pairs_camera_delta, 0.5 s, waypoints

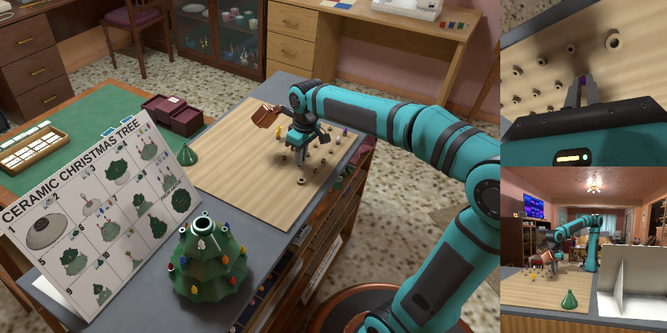R 155 -23 1178, 0 74 67, -66 50 -55, 11. Camera 812, -1 -74 -67

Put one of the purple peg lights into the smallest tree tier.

position x=-20 y=-14 z=-62 rotation rx=-0.1 ry=-2.7 rz=-2.6 grip=-3
